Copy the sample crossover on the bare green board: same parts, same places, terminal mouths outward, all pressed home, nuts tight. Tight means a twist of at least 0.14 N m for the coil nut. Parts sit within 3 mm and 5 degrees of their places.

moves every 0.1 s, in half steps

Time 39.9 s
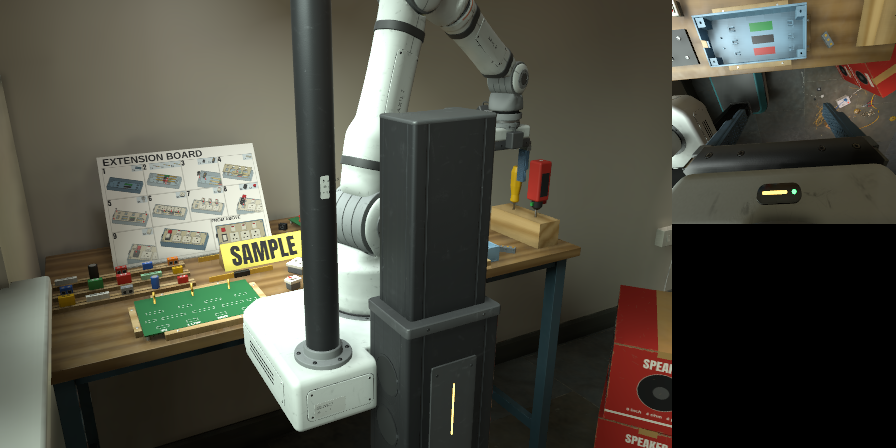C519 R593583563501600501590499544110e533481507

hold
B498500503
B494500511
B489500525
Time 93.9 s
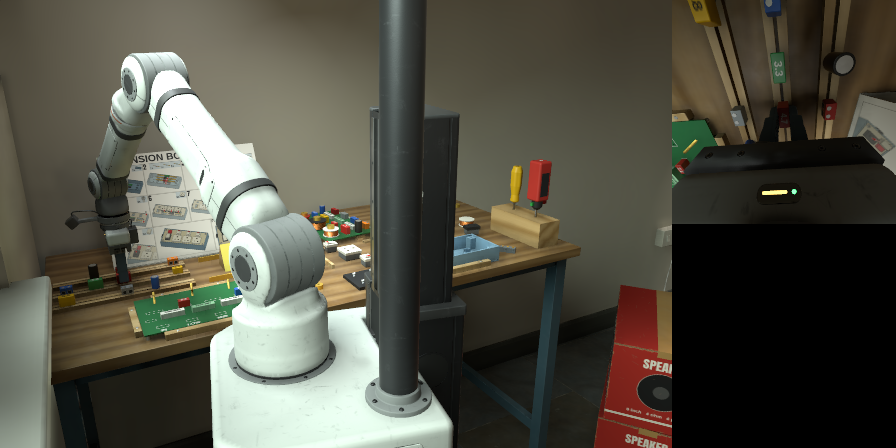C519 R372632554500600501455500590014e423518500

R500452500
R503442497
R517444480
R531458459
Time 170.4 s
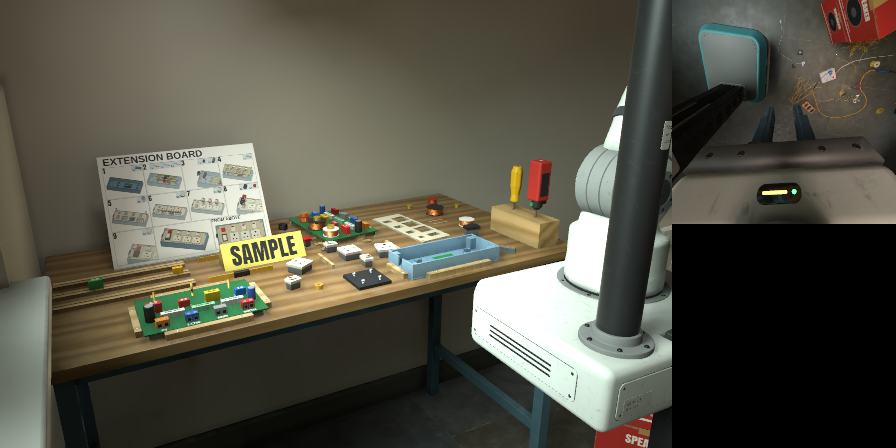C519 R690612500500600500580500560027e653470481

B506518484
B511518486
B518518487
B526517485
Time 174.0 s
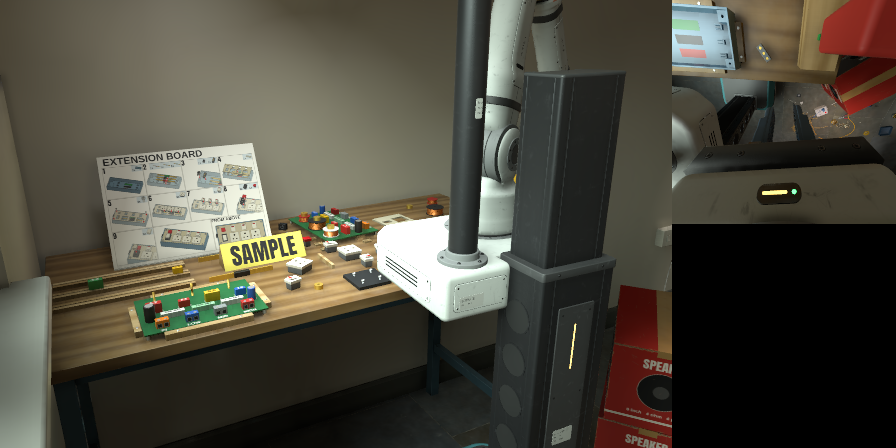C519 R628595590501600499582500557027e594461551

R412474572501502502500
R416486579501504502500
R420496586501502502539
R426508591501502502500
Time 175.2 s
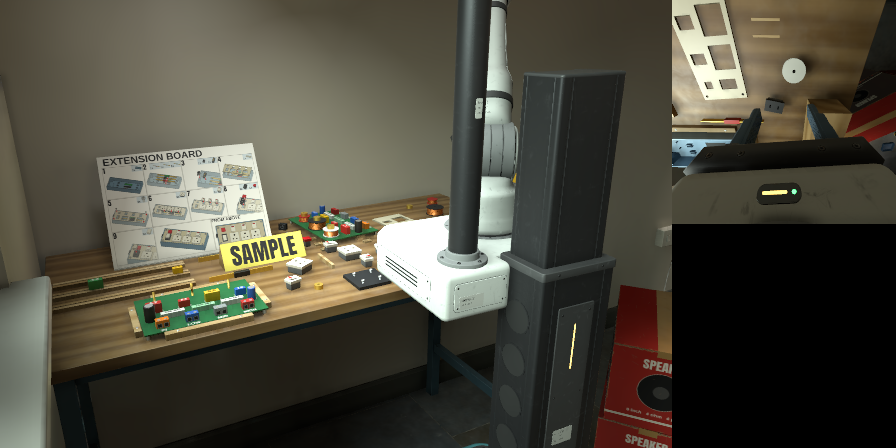C519 R596614646500600500585500553066e587477591

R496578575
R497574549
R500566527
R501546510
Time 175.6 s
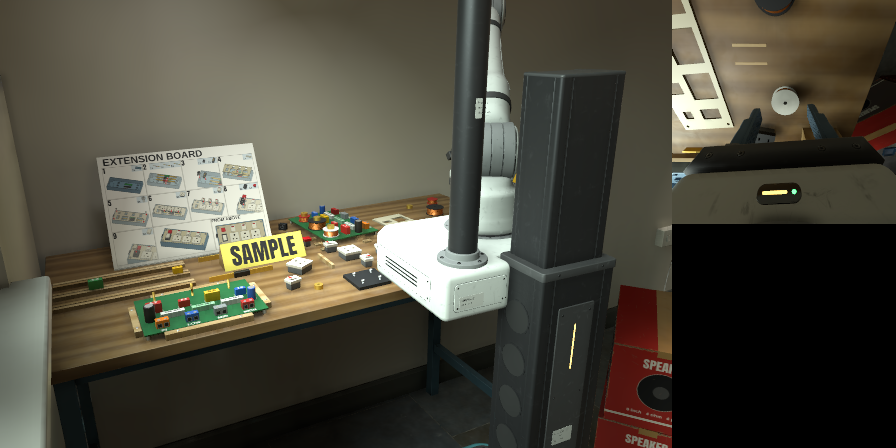C519 R596628655500600500585500552066e588490605

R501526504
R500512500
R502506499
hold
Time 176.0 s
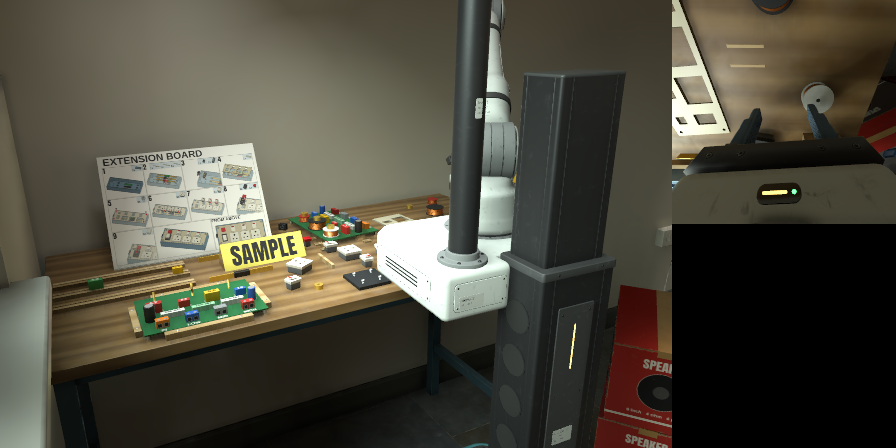C519 R596630656500600500585500552066e588492608

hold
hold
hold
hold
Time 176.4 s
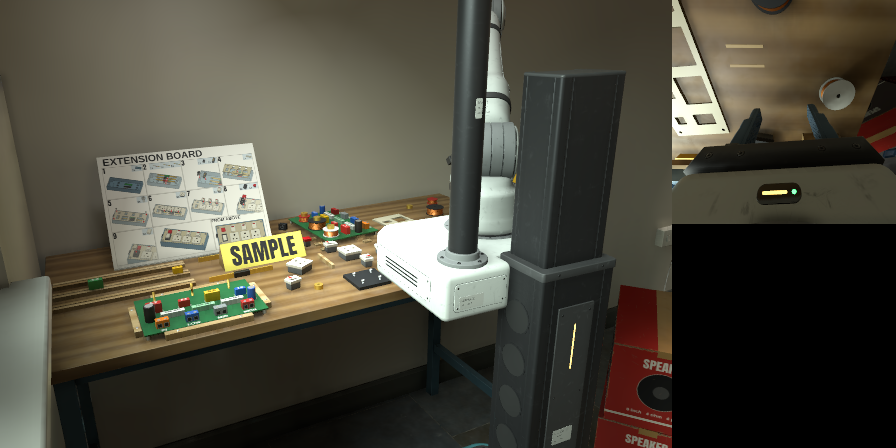C519 R596631656500600500585500552066e588493608

R499488503500496500500
R496476508500490500500
R492472521500484500500
R492480534500482500500
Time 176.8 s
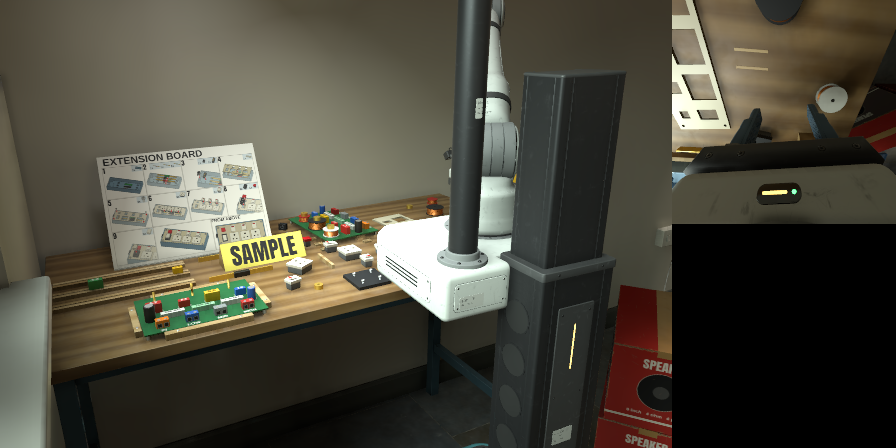C519 R595626659500600500581500559066e588491606

R501490544500480500500
R514498544501478502500
R530500535501478502500
R543500522500478500500
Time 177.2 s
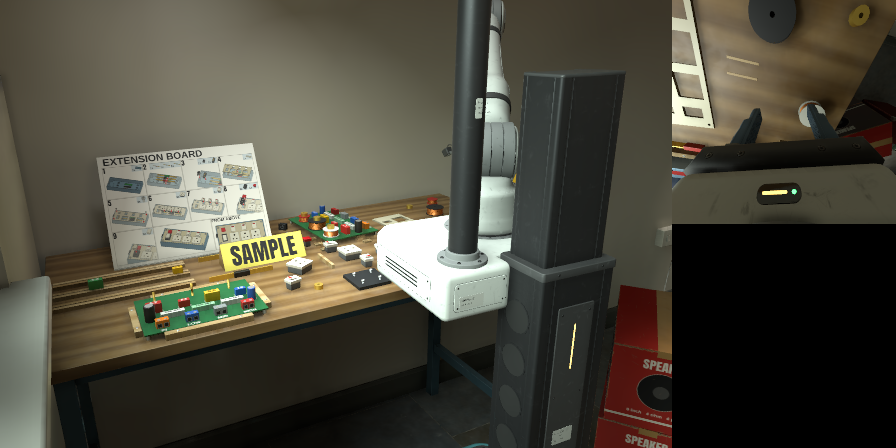C519 R599626667500600500571500571066e589494609

R550500513500478500500
R549502510500480500500
R549512508500480500500
R544520507500480500500
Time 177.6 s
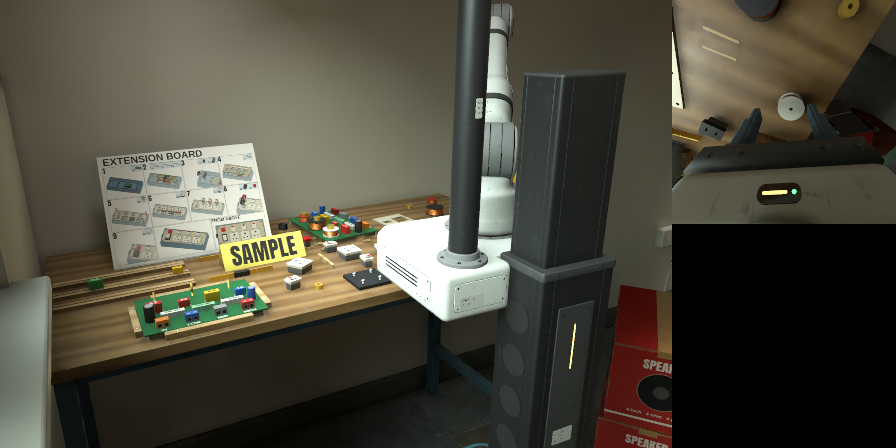C519 R608626668500600500561500580066e595497610

R528522504500488500500
R511518501
R500510500
R500506500
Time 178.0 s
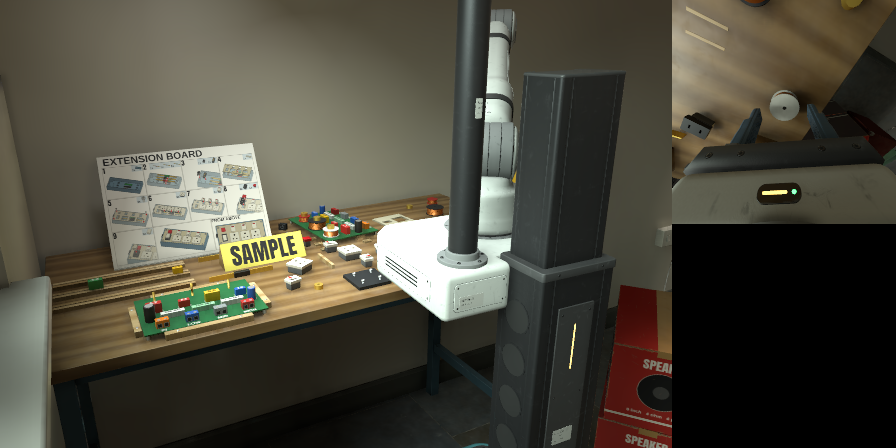C519 R612630669500600500556500583066e597500612

hold
hold
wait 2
R500508500500498500500
R498516501
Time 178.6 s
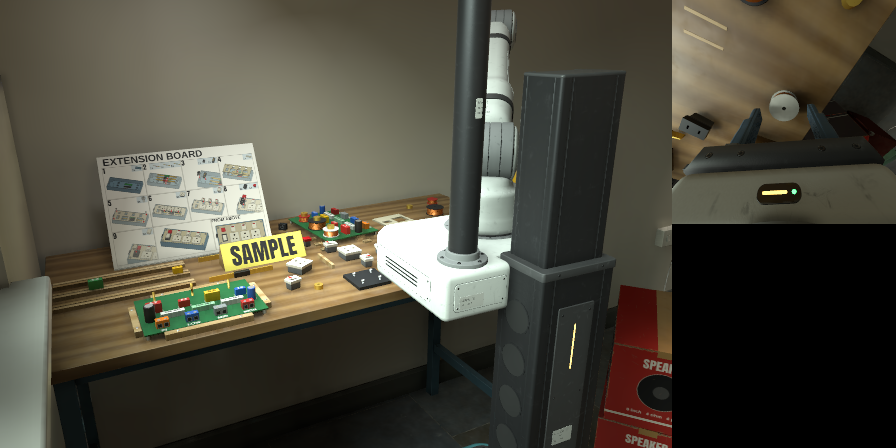C519 R612631669500600500556500583066e597500612

R498524501
R498526501
R500524500
R500516500
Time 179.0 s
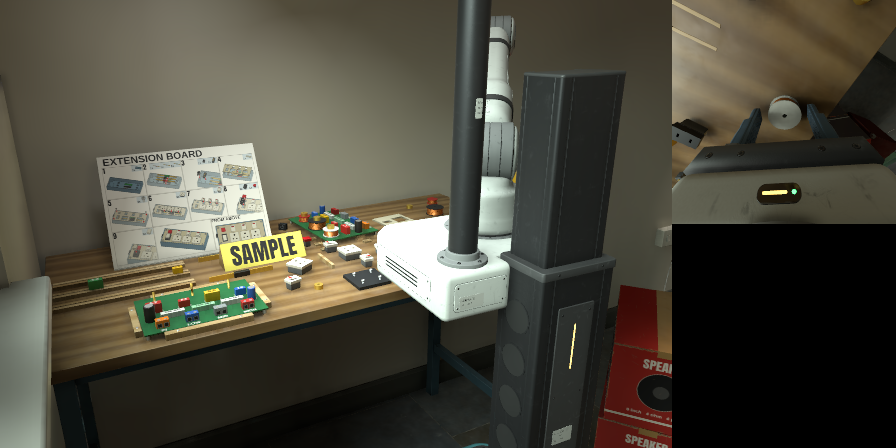C519 R612636669500600500555500583066e598504614

R501506502
hold
hold
R499500498500498500460
R499500498500498500460
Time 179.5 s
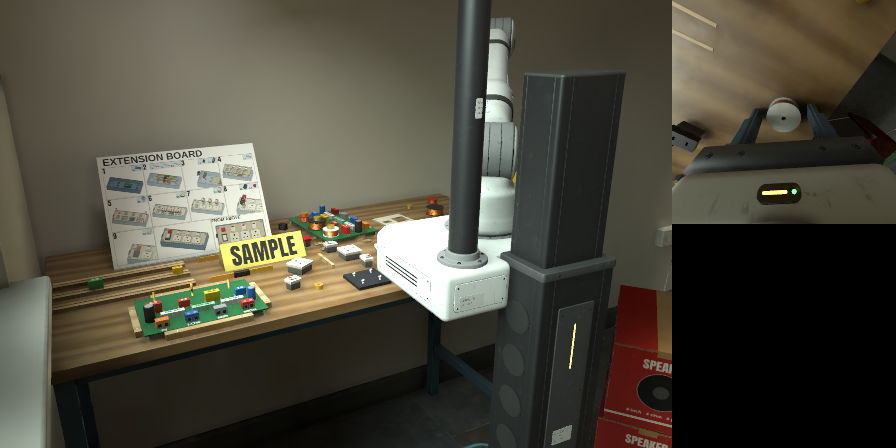C519 R612637669500600500555500583066e598505615

R500500500500500500460
R500500500500500500460
R500500500500500500460
R500500500500500500490
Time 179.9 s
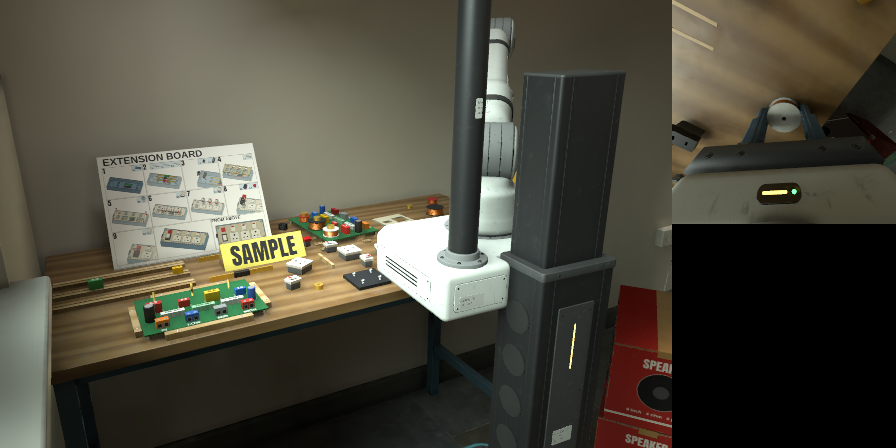C519 R612637669500600500555500584045e598505615

R500500500500500500490
R500500500500500500490
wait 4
R500486500
R500470500
R500444500
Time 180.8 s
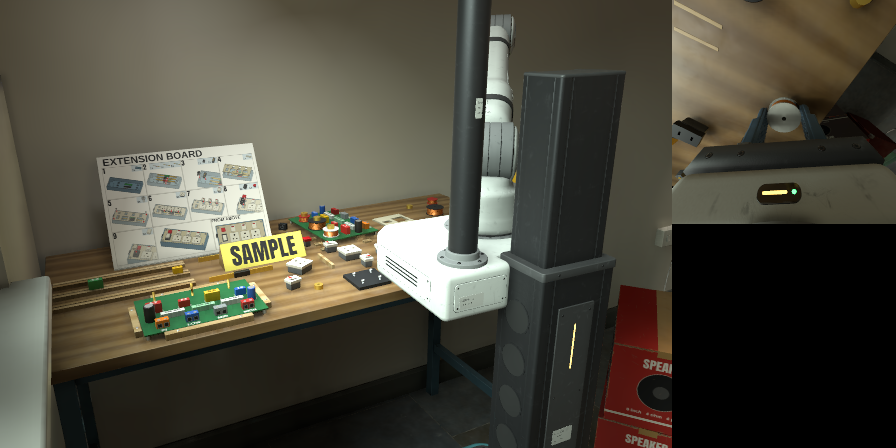C519 R612633669500600500555500584045e597503614

R497428499
R486430496500502500500
R472446492500504500500
R463468491
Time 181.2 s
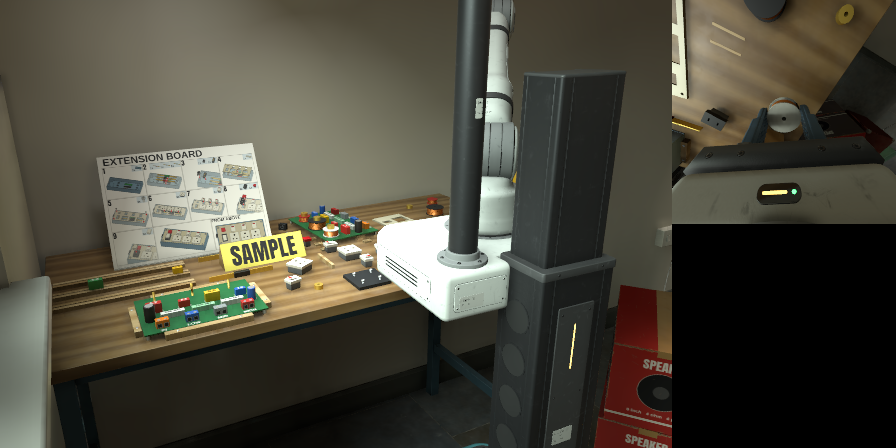C519 R608621668500600500556500583045e594494608

R461486489500502500500
R455496485500502500500
R445498478500504500500
R424498459500506500500
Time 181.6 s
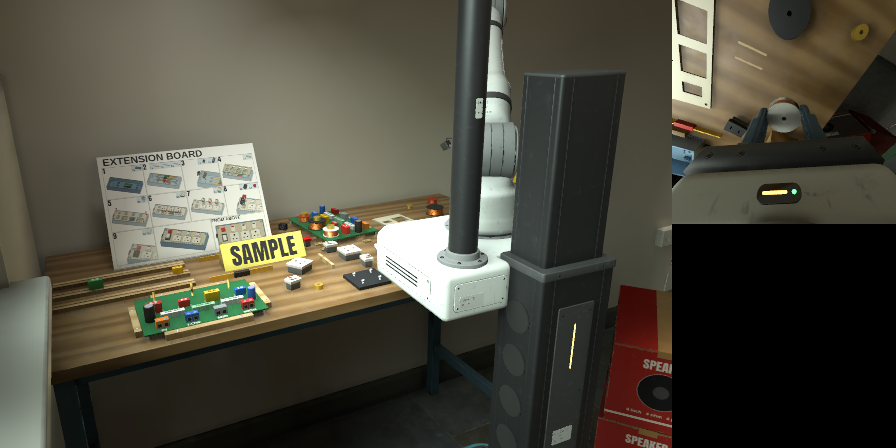C519 R597620665500600500558500581045e589490606

R407498444500506500500
R393498429500506500500
R387498423498508501500
R388498418498508501500
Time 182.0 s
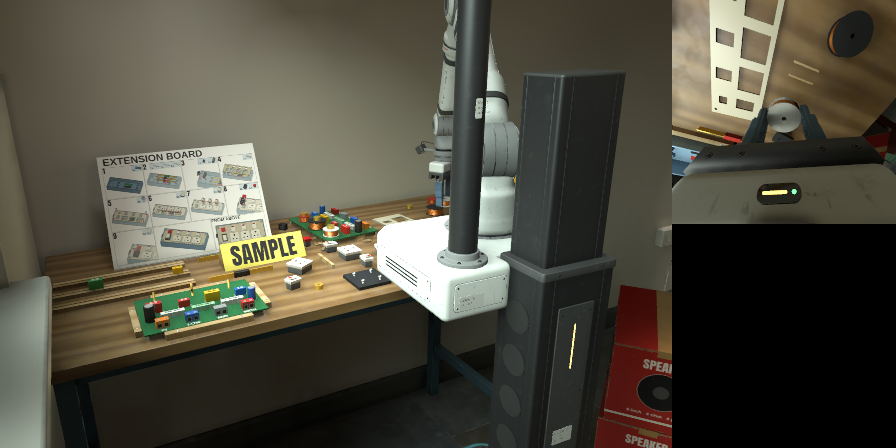C519 R578620652501600500562499579045e577484600

R388498418498508501500
R387500416501508502500
R388500418501508502500
R390498418500508500500
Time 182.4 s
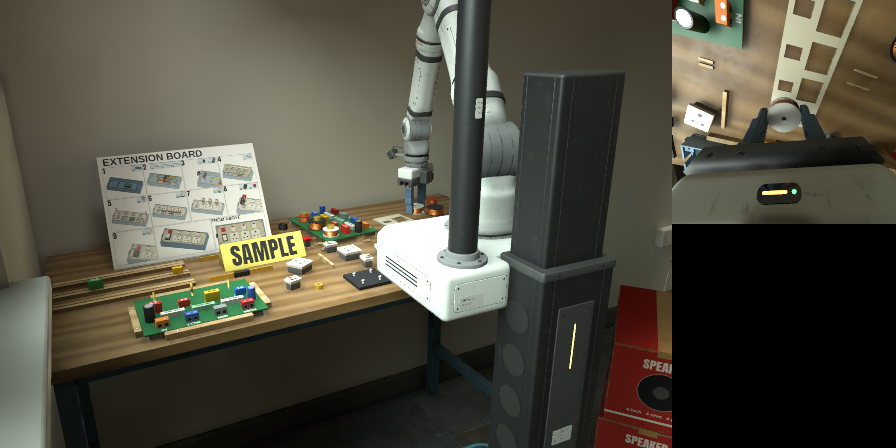C519 R551620633500600501567499574045e563479593

R390498418498508501500
R388498418498508501500
R388500418499508503500
R388500418501508502500
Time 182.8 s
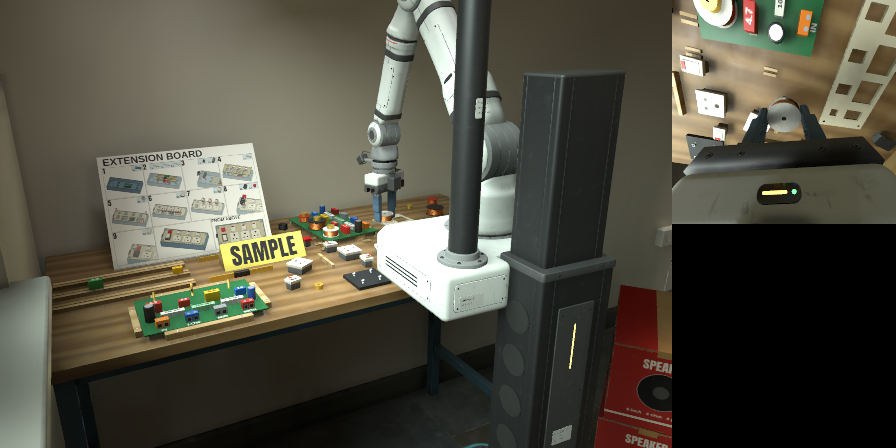C519 R528620616500600500571500570045e549477584

R386498419500508500500
R385498417498508501500
R386500419498508501500
R388500418499508503500
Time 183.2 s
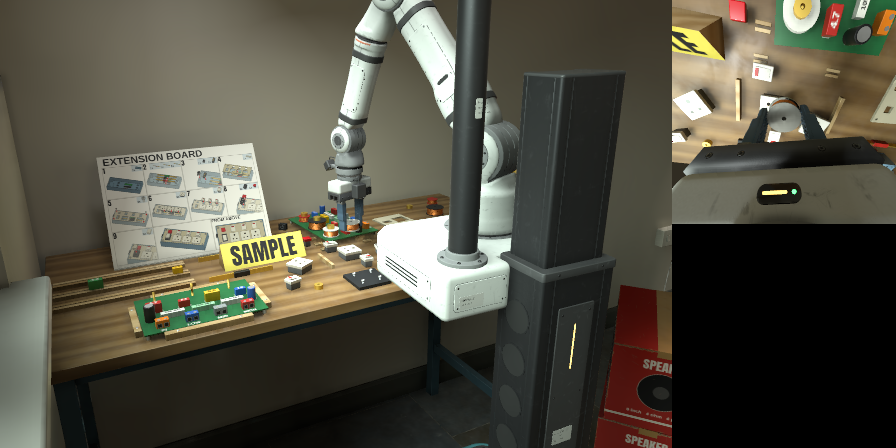C519 R504620599501600500575499566045e534477574

R386498419501508502500
R386498419500508500500
R384500419498508501500
R386500419499508503500
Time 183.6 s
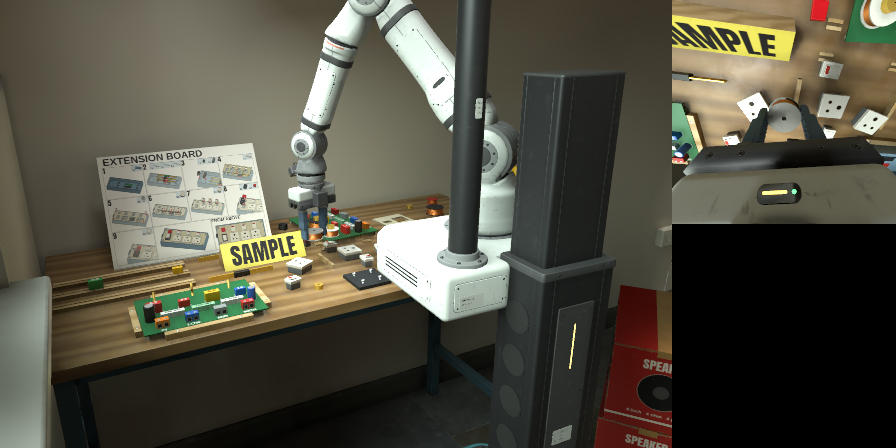C519 R481620582500600500579500561045e522479562

R386500419499508503500
R386498419500508500500
R384500419500508500500
R383500417500508500500
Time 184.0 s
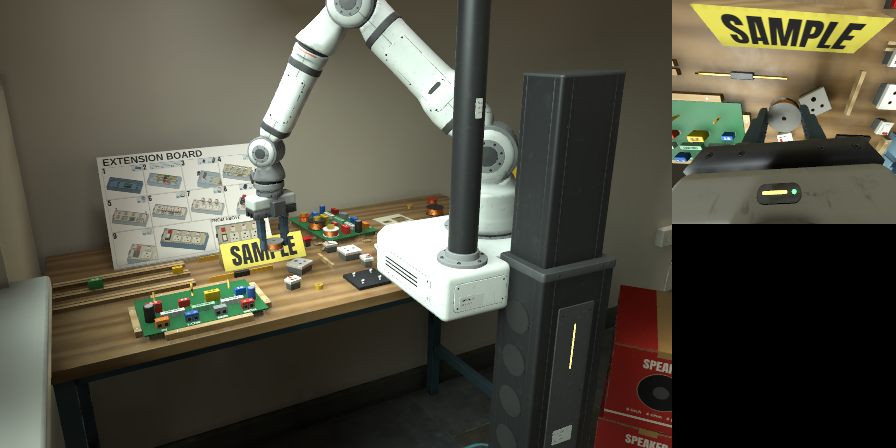C519 R457620565501600501582499557045e511485552

R383500417499508503500
R384498419499508503500
R386498419499508503500
R386500419500508500500
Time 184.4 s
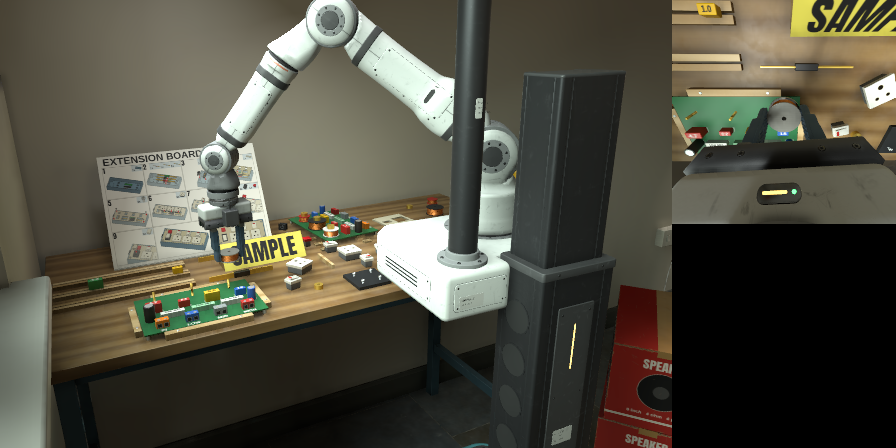C519 R434620548500600500586500552045e500494542

R386500419500508500500
R389500420501506502500
R394500425499506503500
R408502435499506503500
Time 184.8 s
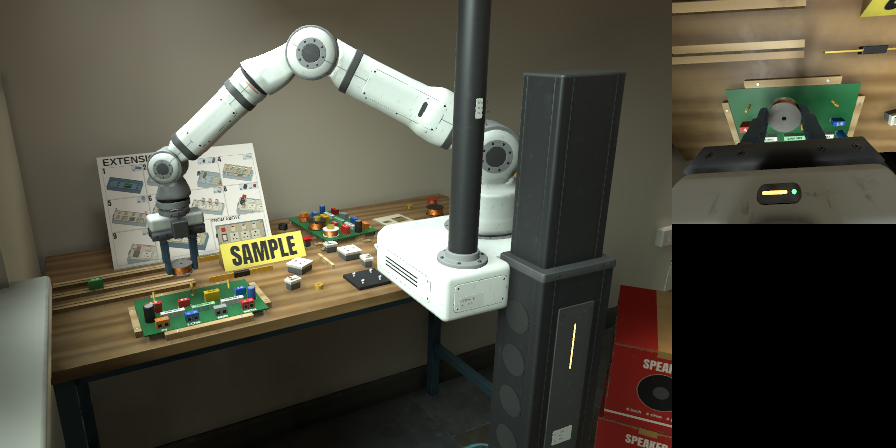C519 R411620532500600500588500547045e490508533

R422506445500506500500
R444512461500504500500
R462518472
R481518487499502503500
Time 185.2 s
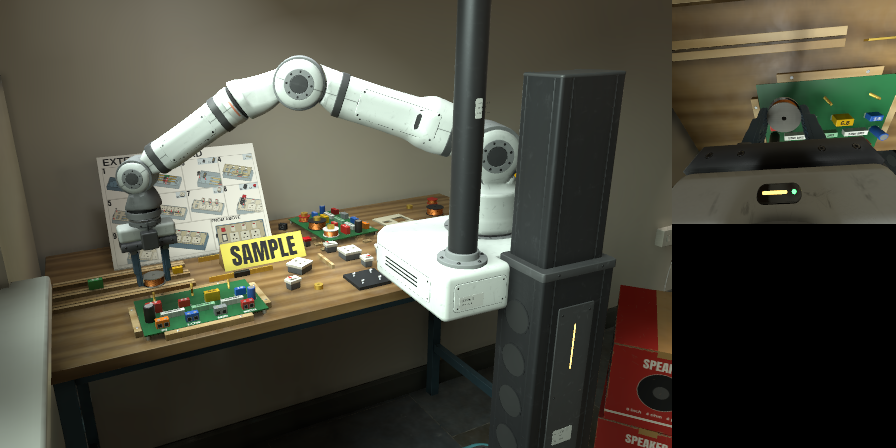C519 R400623524501600500589499545045e483522528

R492516496
hold
hold
hold
hold
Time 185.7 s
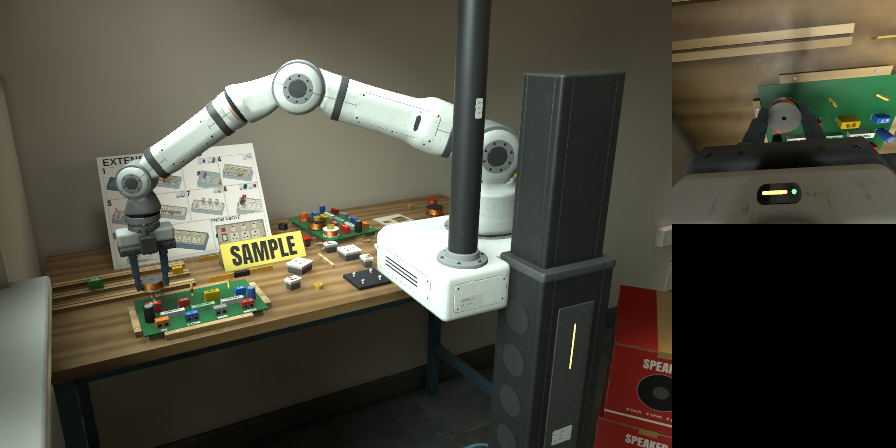C519 R400625524500600500590500545045e483524528

R500500500
R500502500
hold
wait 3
R499500498
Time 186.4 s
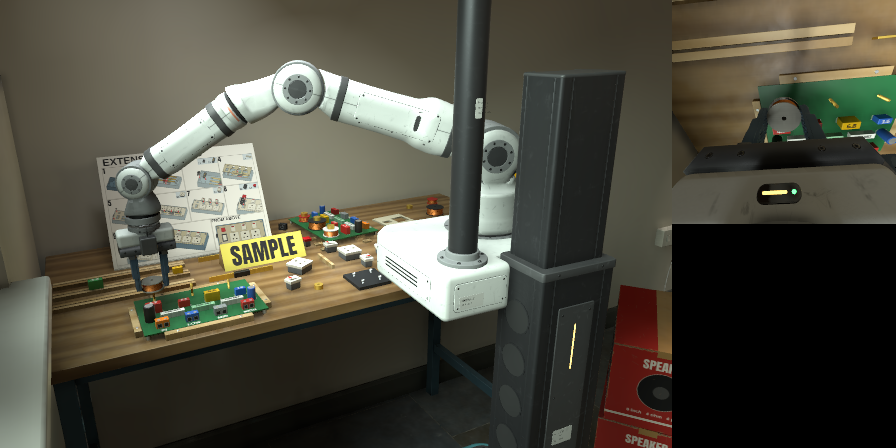C519 R400625524500600500590500545045e483524528

R499504498
R499508498
R500510500
R500512500
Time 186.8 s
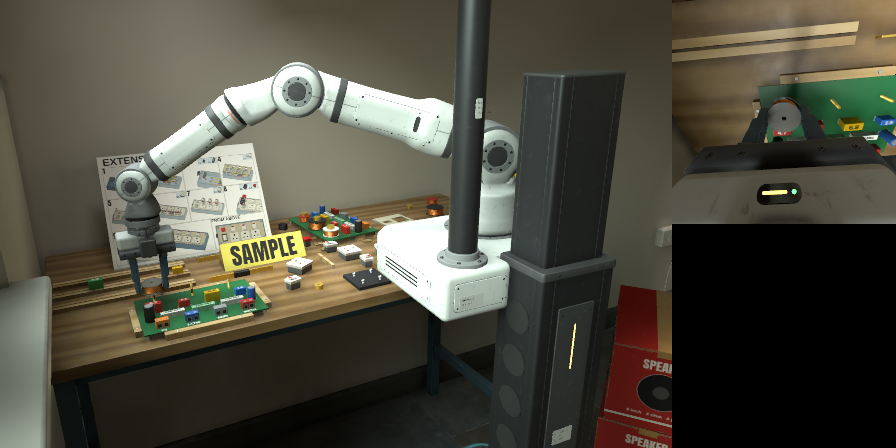C519 R400627524500600500590500545045e482525528

R500512500
R500512500
R500510500
R500510500
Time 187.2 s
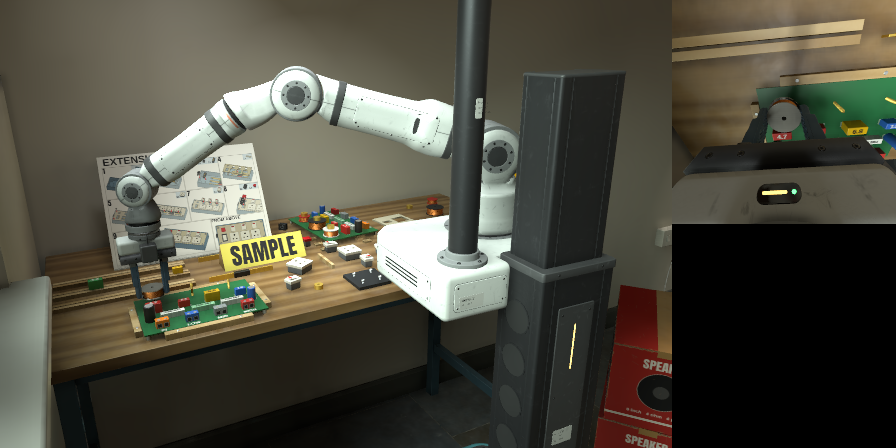C519 R400629524500600500590500545045e482527528

R500510500
R500510500
R500510500
R500510500
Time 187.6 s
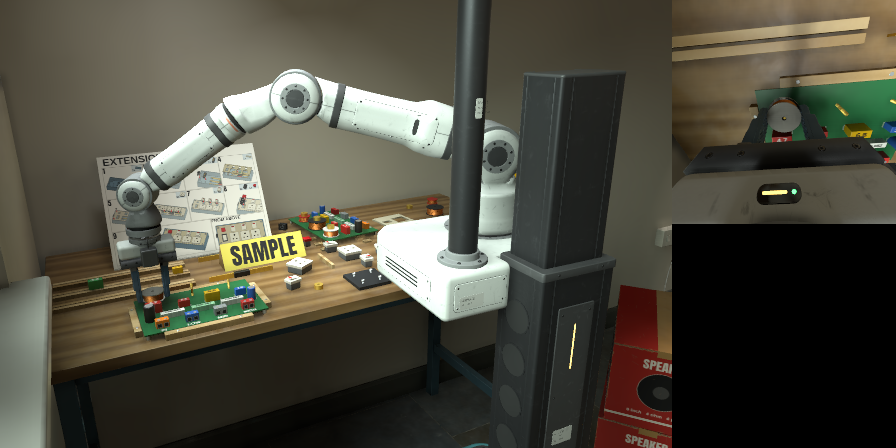C519 R400632524500600500590500545045e481528527

R500512500
R500512500
R500512500500500500511
R500500500
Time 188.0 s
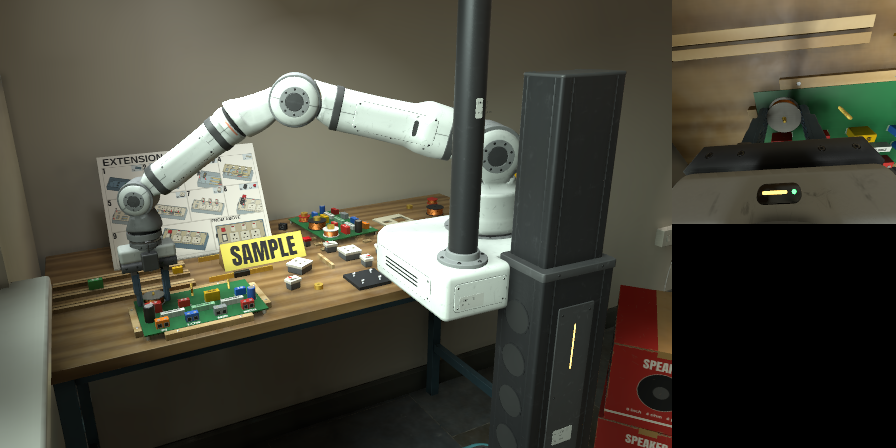C519 R400634524500600500589501545045e481530527

hold
hold
hold
hold
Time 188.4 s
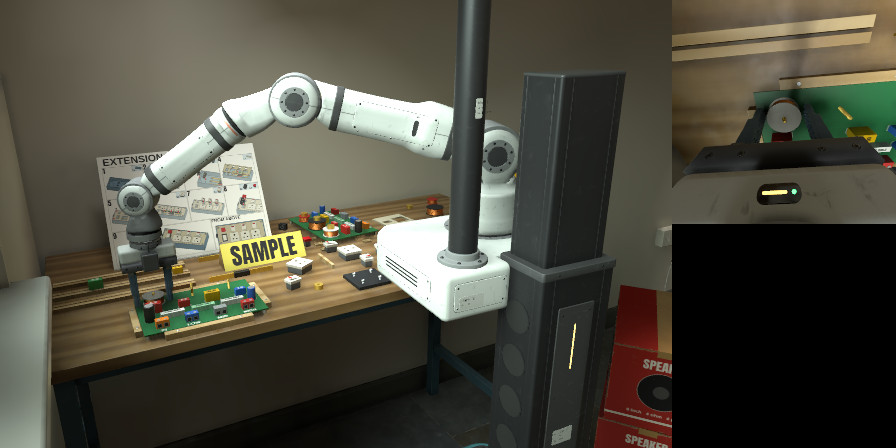C519 R400634524500600500590500545056e481530527

hold
R500486500
R503470501
R506454505
R517450514
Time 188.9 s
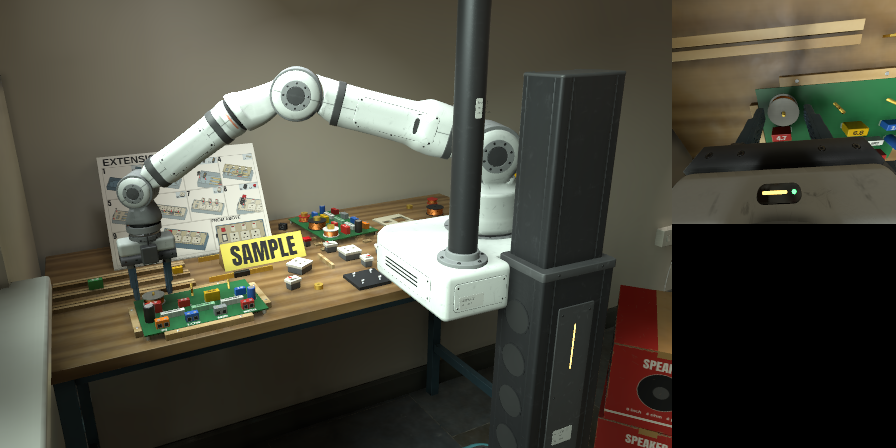C519 R400629524500600500589500545056e482526528

R539458536
R566474561500500500520
R587488582
R598496591
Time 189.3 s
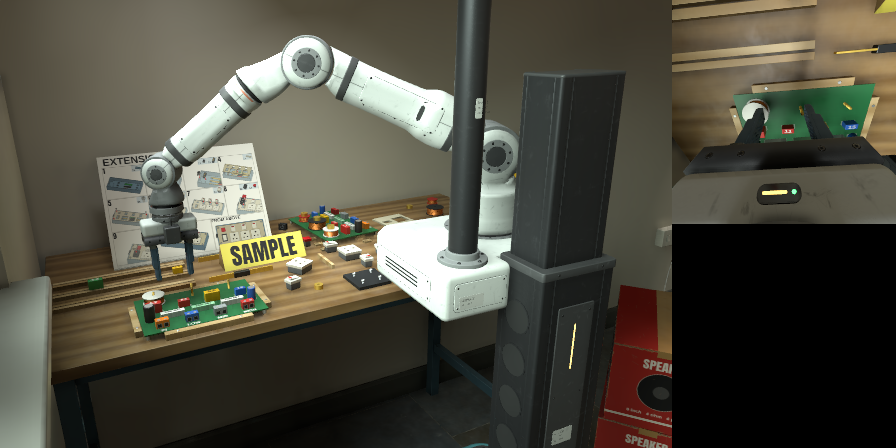C519 R412622535499600500589501545062e488510534

R603498593
R606498594
R606498594
R603500593
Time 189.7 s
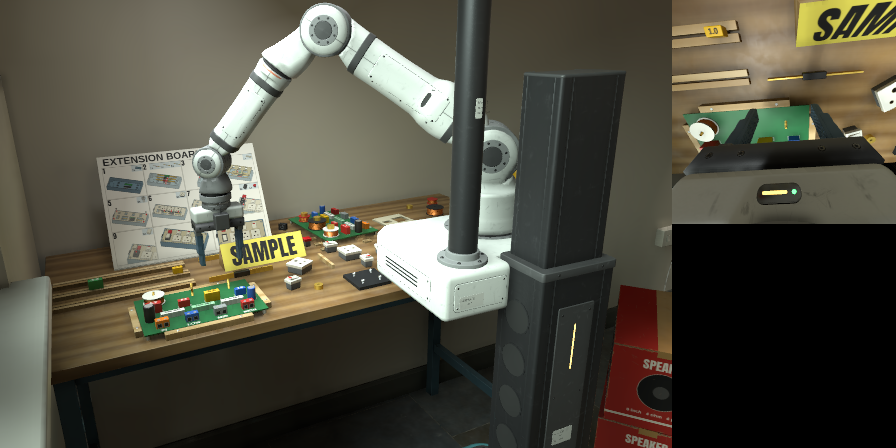C519 R434622555499600500589501545076e498497545

R603500593
R604500595
R604498595
R603498593
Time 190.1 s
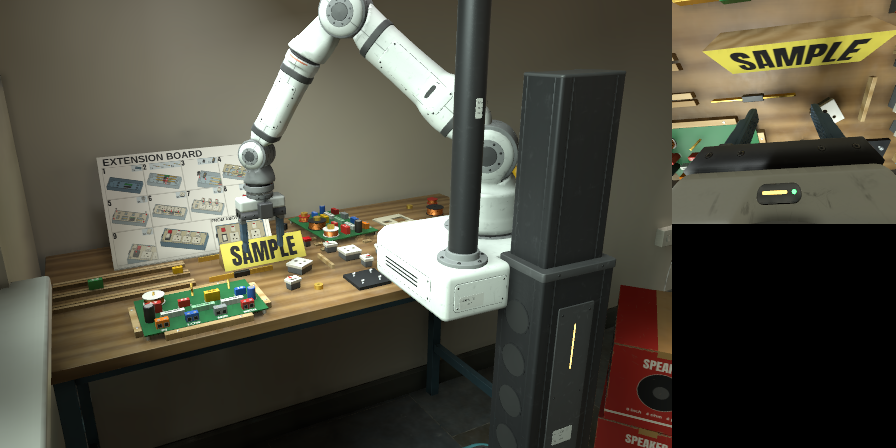C519 R456622574499600500589501545076e508489556

R601500594
R602500596
R602500596
R603500593499500498500
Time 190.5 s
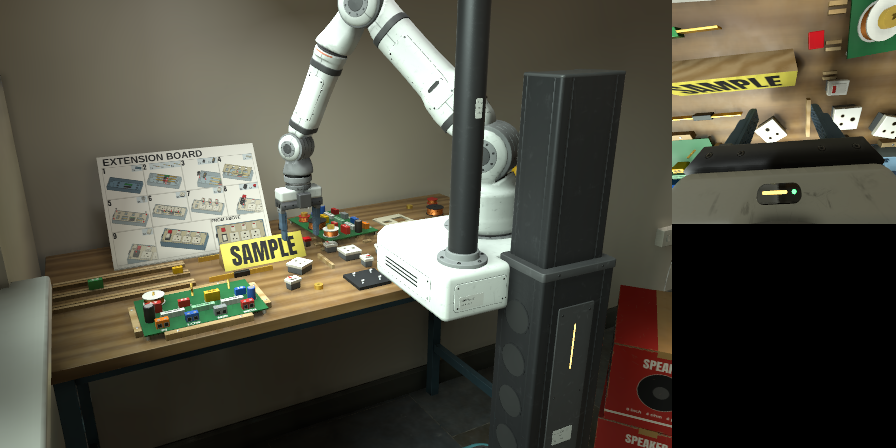C519 R477622594499600500589501545076e519484568

R601500594
R602500596
R604500595
R602498596
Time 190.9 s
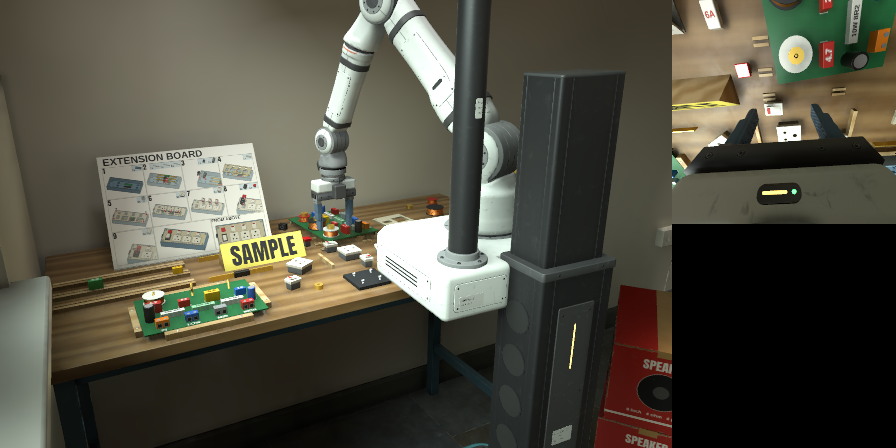C519 R499622613500600499589501545076e531483580

R602498598
R602500598
R602500598
R602500596
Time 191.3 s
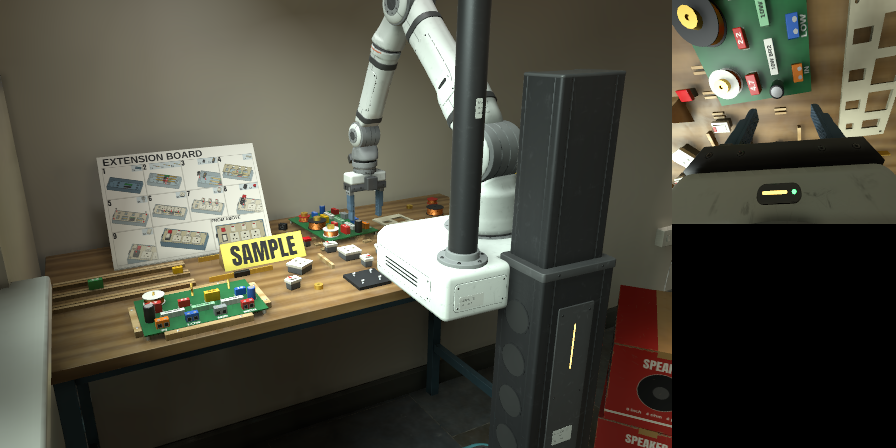C519 R521622633500600500589500545076e544484591

R602500598
R602500598
R602500598
R602500596
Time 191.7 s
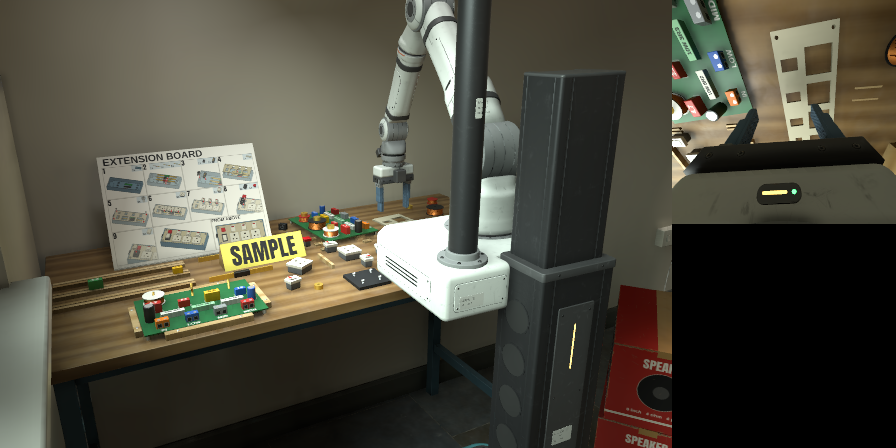C519 R542622652500600500589500545076e557488601

R600500596
R595500594
R585500584
R571500572
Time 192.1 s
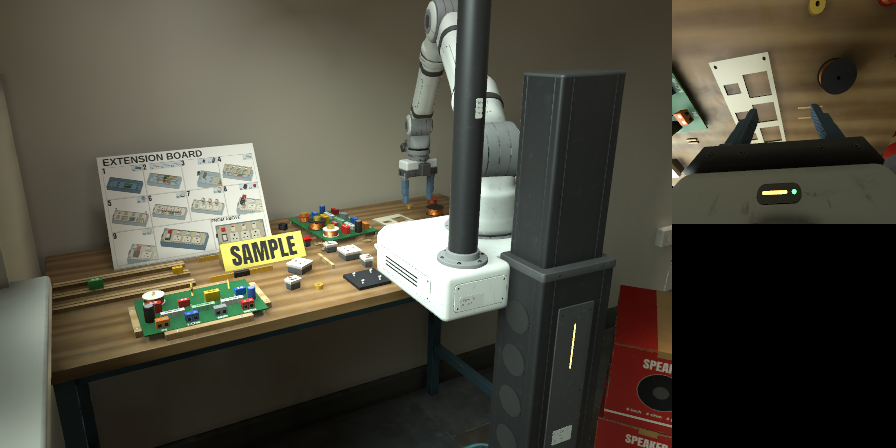C519 R562622671500600500589500545076e569494609

R556500558
R544500545
R535502537
R529504533
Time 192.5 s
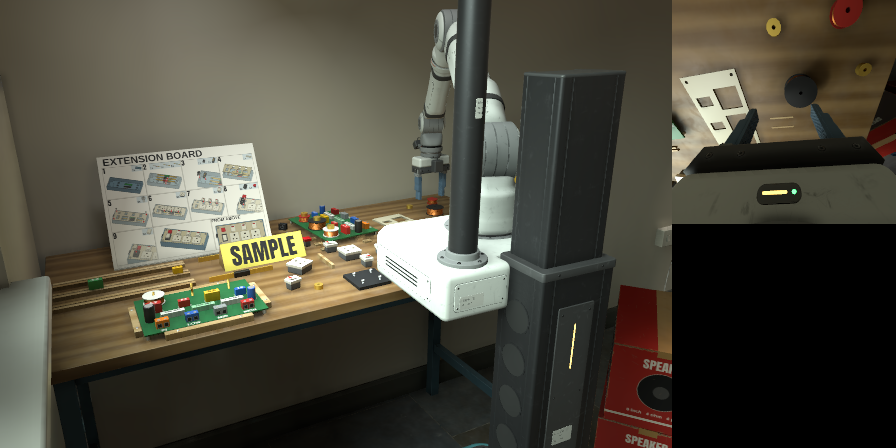C519 R572622681500600500589500545076e574500614

R526518529501502502500
R523530526
R514530517500500500500
R504520507
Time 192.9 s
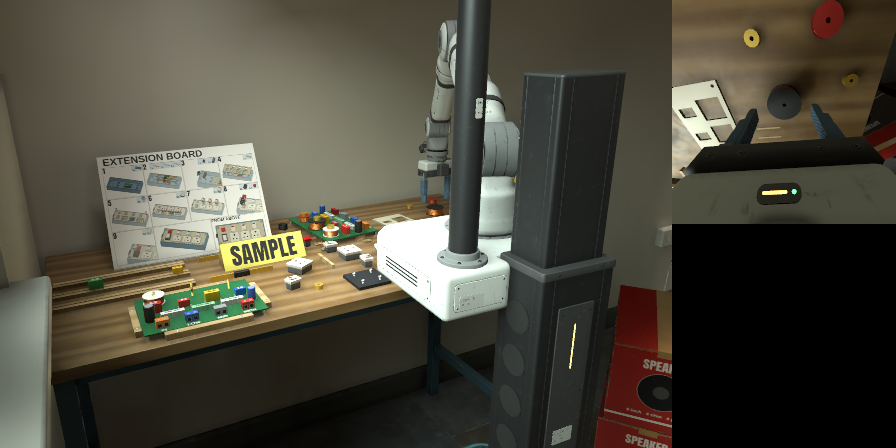C519 R577627686500600500590500544076e577506618

R498512501
hold
R500502500
hold
hold
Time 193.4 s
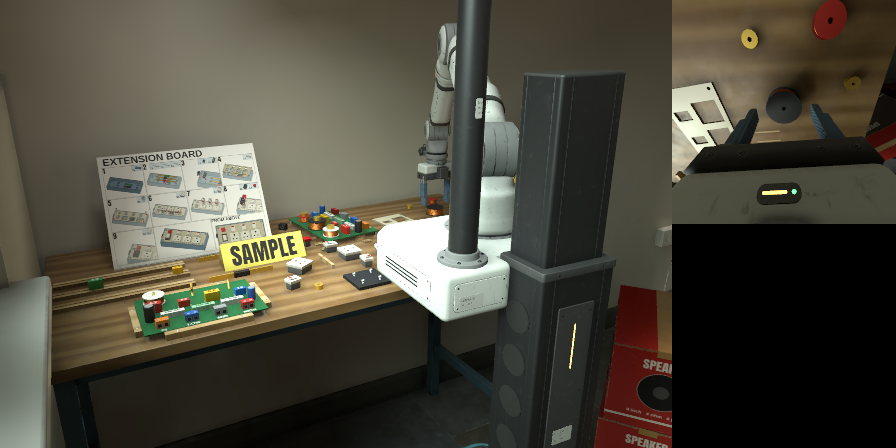C519 R577629687500600500590500544076e577507619

R501508497
R499518498
R500530500
R500536500
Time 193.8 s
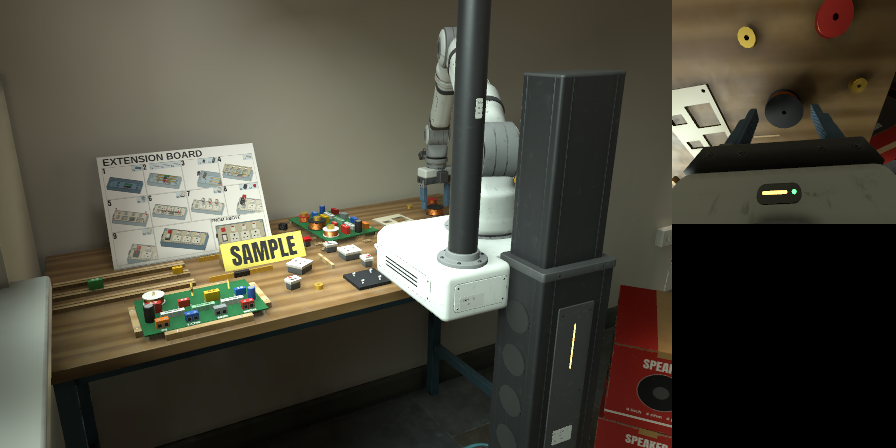C519 R577634687500600500590500544076e577509620

R500530500
R500518500
R500508500
hold
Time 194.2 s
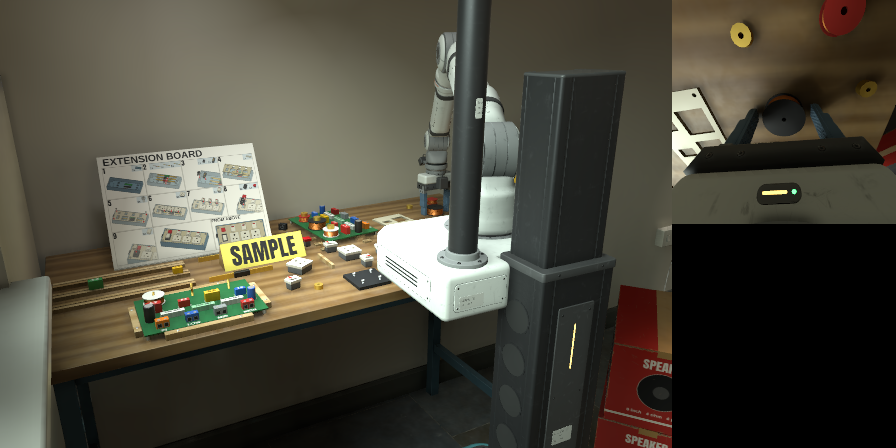C519 R577637687500600500590500544076e577512622

hold
R500498500502500499460
R500498500502500499460
R500498500500500500460
R500500500500500500460
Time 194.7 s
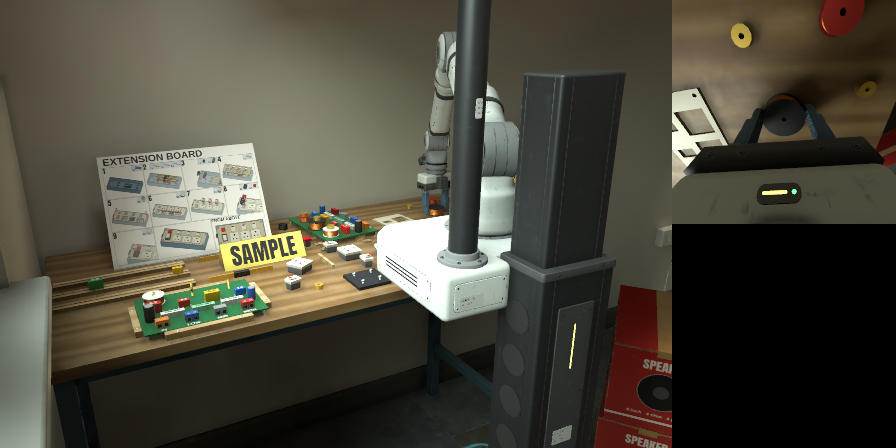C519 R577637687500600500590500544056e577512621

R500500500500500500460
R500500500500500500490
R500500500500500500490
R500500500500500500490
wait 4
R500488500
R500470500
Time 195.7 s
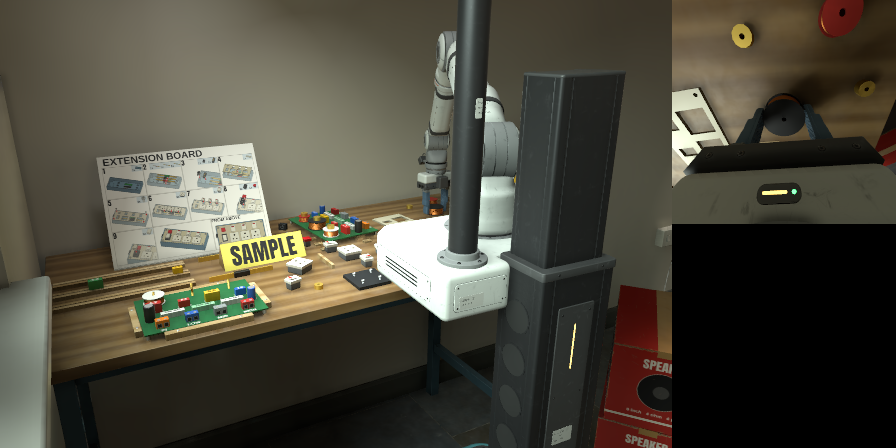C519 R577636687500600500590500544056e577511621

R500444500
R499426496
R489428487
R474442472
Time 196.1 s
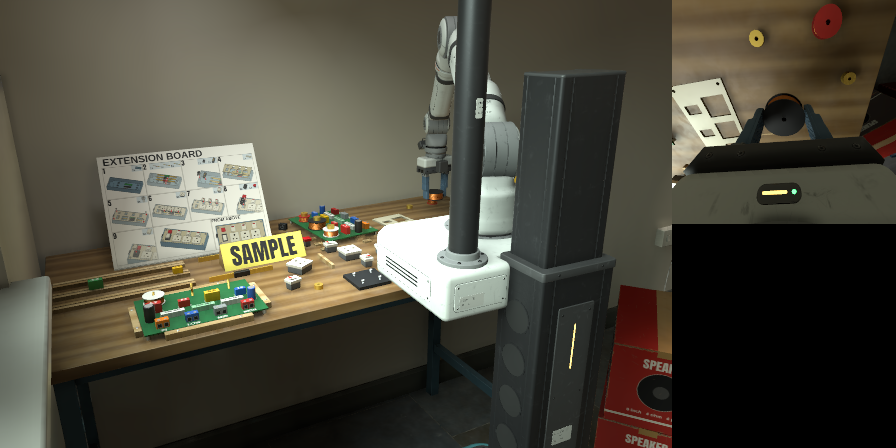C519 R575623685500600501590500544056e576503616

R448466449
R425480429
R411492413
R410496407
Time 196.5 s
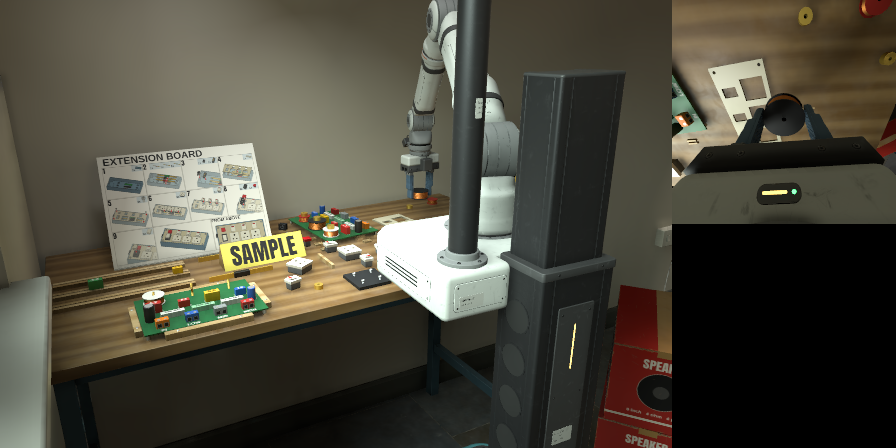C519 R560619670500600501590499544056e569493608

R410498407
R408498408
R408498408
R408498408
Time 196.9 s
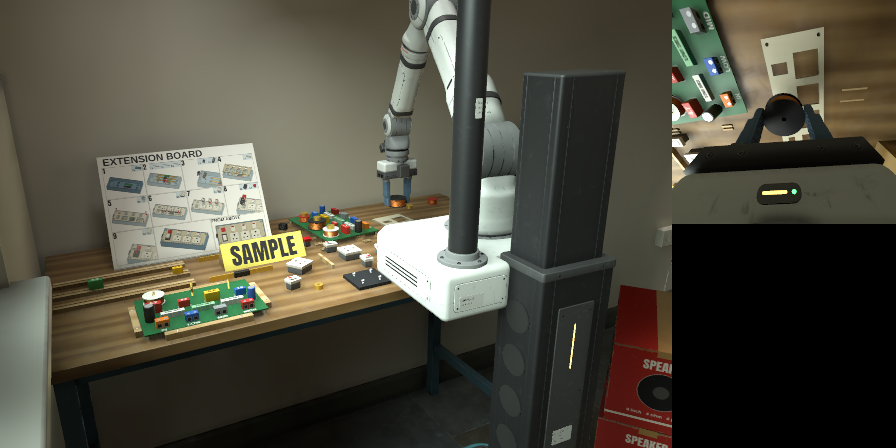C519 R540619651500600501590499544056e558486600

R408496408
R408498408
R408498408
R408498410
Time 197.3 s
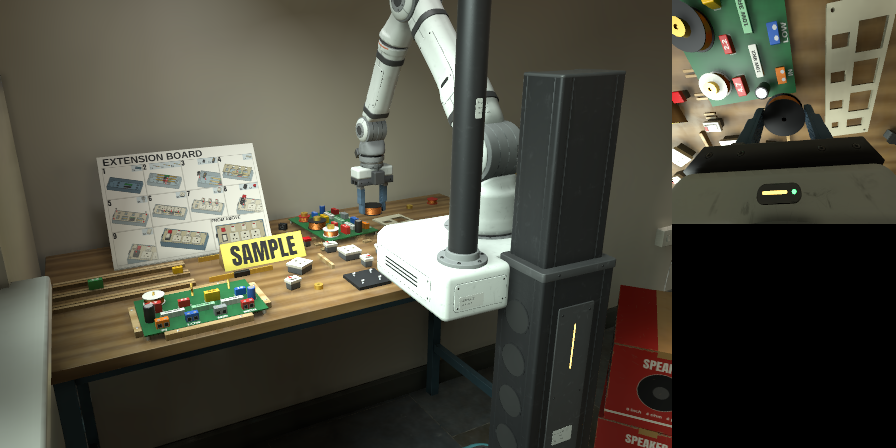C519 R521619632500600501590499544056e546482590

R406498410
R406498410
R406498408
R408498408
